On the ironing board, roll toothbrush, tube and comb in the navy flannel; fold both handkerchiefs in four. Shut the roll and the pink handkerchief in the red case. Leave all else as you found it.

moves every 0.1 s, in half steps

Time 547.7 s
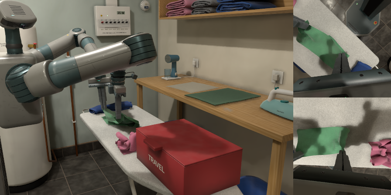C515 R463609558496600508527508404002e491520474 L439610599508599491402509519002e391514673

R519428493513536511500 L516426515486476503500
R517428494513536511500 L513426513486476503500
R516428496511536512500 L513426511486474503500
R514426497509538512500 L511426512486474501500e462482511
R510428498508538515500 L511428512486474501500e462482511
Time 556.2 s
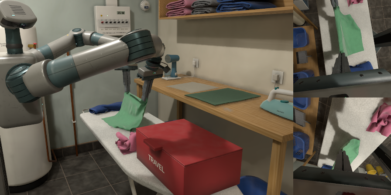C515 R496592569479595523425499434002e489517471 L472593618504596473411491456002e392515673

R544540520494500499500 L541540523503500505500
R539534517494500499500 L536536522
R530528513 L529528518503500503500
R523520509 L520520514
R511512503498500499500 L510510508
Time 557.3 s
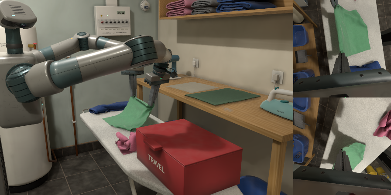C515 R503599573478596520425497434002e491522479 L479600622502597474411490456002e399521670

R515512511496500499500 L516514508503500503500
R523520517496500501500 L526522512503500505500
R530526524494500501500 L534526514503500505500
R537530526494500501500 L539532517504500507500
R541532527494500501500 L543532518
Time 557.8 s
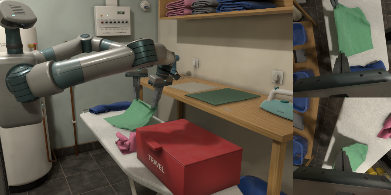C515 R508603577477596517425494434002e492526486 L485604624498597475411487456002e405525666

R546530528494500501500 L544532520502500508500e553532456
R547530526492500502500 L544530520
R550528527492500502500 L544526522502500508500
R552528527492500502500 L544526522502500508500
R552526527495500503500 L544524522502500508500
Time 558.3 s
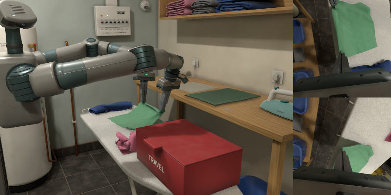C515 R518610582475596512425489435002e492532500 L494611628493597476412483456002e415531658

R547522524495500503500 L540522519501500506500
R542518519 L535516516501500504500
R532512515496500501500 L526512514501502504500
R523508511 L517506510
L508504506
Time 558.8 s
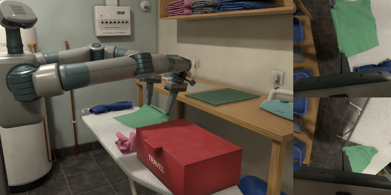C515 R527614586473596510426486435002e490539514 L501614632489596476412479457002e423538649

hold
hold
L498498499
hold
hold
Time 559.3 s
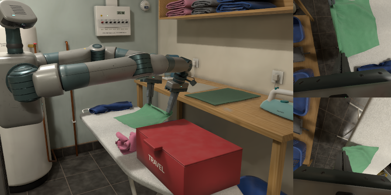C515 R528614587473596509425486435002e489540516 L502615632489597476412480457002e424538648

R498498499498500500500
hold
R495496497 L495494497500498500500
R491492496500500498500 L491490496502496500500
R488486493501498496500 L486482491503492495500
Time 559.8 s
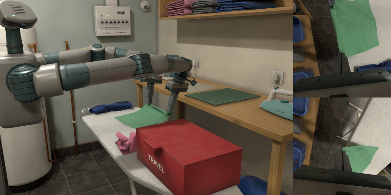C515 R528614587473596509425485435002e489540517 L502614632489597476413480456002e424538648

R483480490502496493500 L480474486504488493500
R478474487504494493500 L473468480504484491500
R472468486506494490500 L465462473505482488500
R469468483506494490500 L460460471507480486500
R464470480507492488500 L455462468509478486500
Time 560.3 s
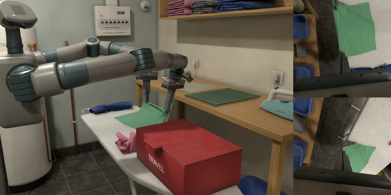C515 R524609585478597511427491432002e491533507 L497609628498598480416487447002e415528657

R462474478509494486500 L452466464508482484500
R461476476512496483500 L452470462510488481500e449438527
R460480472514498480500e503462417 L452474462514494480500
R460482471516498480500e498458414 L450476463516498480500
R458484469518498479500e496462415 L449480461516500480500
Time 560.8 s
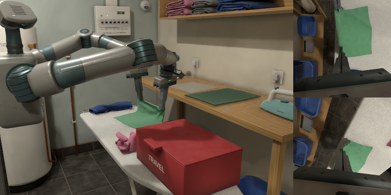C515 R517605580490598517429505430002e492525490 L488603621512599488421503439002e404515663

R457488467518500479500e494468415 L447484461515500478500
R457492467517500477500e492476417 L448492463517500477500
R458496469519500477500e491480420 L450496463519500475500
R458502469519500475500 L450504463519500475500
R460508469521500474500 L450510463519500475500
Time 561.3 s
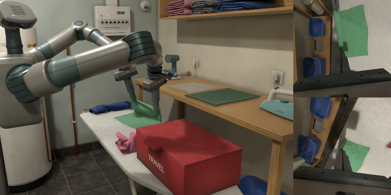C515 R509604574506595529431525432002e490518473 L479602614528596500423523441002e397503662

R460512471521500474500 L450516465519502475500e502476481
R458516471521498474500 L451522467521502474500e512500489
R459520473521498474500 L455526466521500474500e523520494
R459526475521498474500e502546442 L458530469520500473500e536530489
R463528476519500477500e509574442 L464532472519500475500e543532483
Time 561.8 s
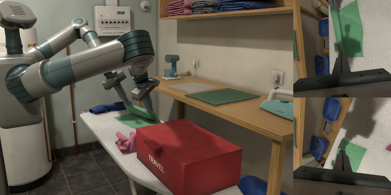C515 R502608568522588542438546437002e488519460 L469607608545589513428544446002e399502659

R468528479518500479500e512594446 L469532475515500476500e546534479
R475524483514500482500e510592454 L476530479512500481500
R483520490511500485500e507576470 L480524484511500485500
R488512495508500490500e504554481 L486516491508500490500
R493506498 L491508496
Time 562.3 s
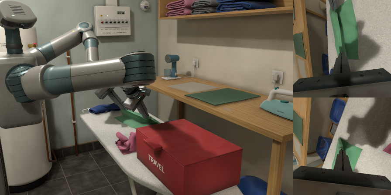C515 R497613565532580550444559441002e490535452 L465612604555581520435557451002e407507655

hold
R496498501501500498500
hold
R498498500
hold
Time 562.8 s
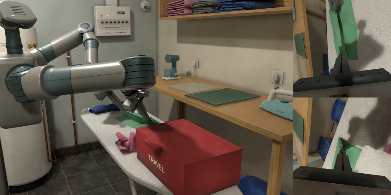C515 R497613565533579551445560442002e490536451 L465613604556580521435558451002e408508655

hold
hold
L497498503
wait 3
L498498500
hold
hold
R496500499 L496500499
R494502499e502518500 L493504498
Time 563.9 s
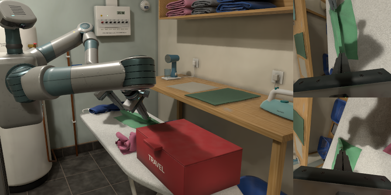C515 R497614565533579551445560442002e490536451 L464613604556580521435558451002e408508655

R493506498e502528500 L490508494
R491510498e503534495 L487512491
R491514496e502538493 L485518489
R491518496e502538493 L483522488
R491522496e501540498 L480526486
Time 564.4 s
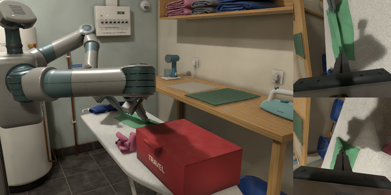C515 R496616564533579551445560442002e490542449 L463616602556580521435558451002e410511654

R491524496498498500500e501538498 L481526488498500500500
R491524496499498502500 L483526490497500503500
R491520496497500503500 L486522491
R493516498 L488518493497500503500
R493512498499500502500 L491514496
